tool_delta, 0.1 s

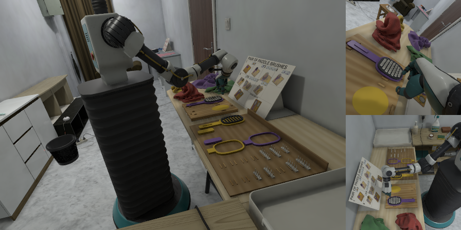R 248 424 1166, 1 100 0, -18 0 98, 25, tips 15 19 125, 15 75 125, 6 43 74, -9 40 66, -21 39 60. Base. Camera 525, -6 42 90, 99 14 0

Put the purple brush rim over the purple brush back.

R510437499500500500501t500500500i500500500m500500500r500500500l500500500 B500500500
